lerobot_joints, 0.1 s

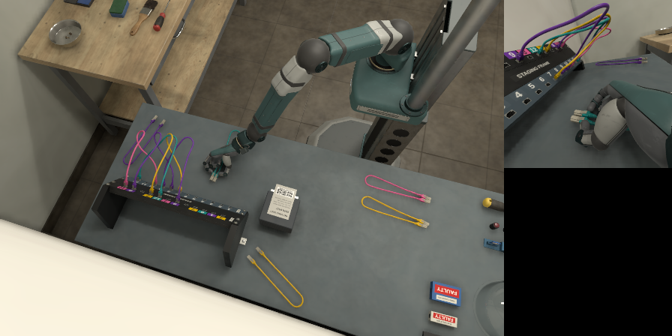R joints -44 67 85 -34 67, 561 537 849, 4 81 -59, 100 -5 -1, 12, tips 16 28 107, 18 64 108, 6 45 63. Torso joints 674. Base. Camera 220 932 2090, 16 -35 -93, -95 -30 -5
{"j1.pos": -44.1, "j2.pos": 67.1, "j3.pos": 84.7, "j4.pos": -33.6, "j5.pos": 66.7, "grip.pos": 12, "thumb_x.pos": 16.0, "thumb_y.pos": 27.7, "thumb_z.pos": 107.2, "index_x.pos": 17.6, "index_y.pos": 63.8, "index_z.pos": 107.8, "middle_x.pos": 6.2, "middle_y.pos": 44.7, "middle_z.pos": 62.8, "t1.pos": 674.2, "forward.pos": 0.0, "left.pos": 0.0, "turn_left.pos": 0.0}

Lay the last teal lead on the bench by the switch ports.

{"j1.pos": -44.3, "j2.pos": 68.9, "j3.pos": 82.8, "j4.pos": -33.5, "j5.pos": 66.8, "grip.pos": 0, "thumb_x.pos": 15.9, "thumb_y.pos": 33.8, "thumb_z.pos": 104.0, "index_x.pos": 19.1, "index_y.pos": 55.1, "index_z.pos": 103.5, "middle_x.pos": 6.2, "middle_y.pos": 44.8, "middle_z.pos": 63.1, "t1.pos": 674.2, "forward.pos": -0.2, "left.pos": 0.0, "turn_left.pos": 0.0}
